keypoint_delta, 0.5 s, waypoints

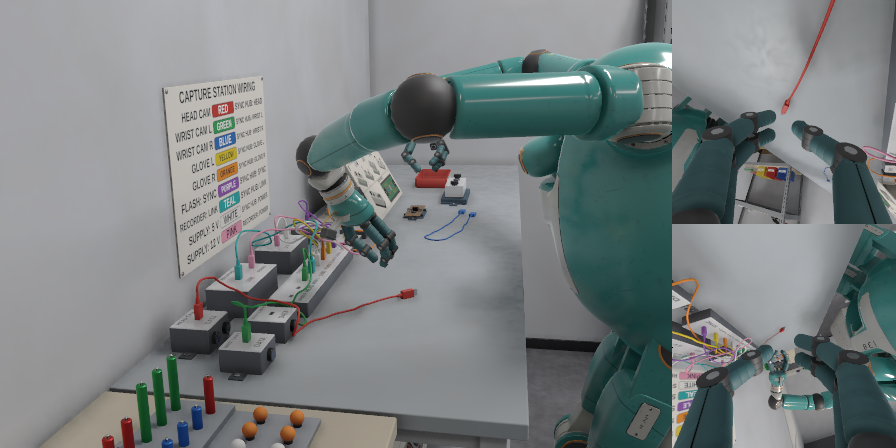R 205 271 1669, -7 67 -74, 92 -25 -30, 23, tips 0 -21 145, 12 19 147, -12 19 147. L 67 375 1274, 46 85 25, -68 15 72, 17, tips 0 17 146, 12 -17 147, -12 -17 147. Base. Camera 1275, -1 24 97, 100 3 0

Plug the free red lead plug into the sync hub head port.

R500500500504499499496502502t500501499i500500500m500500500 L521563517549463518544453530t500500500i500501500m500501500
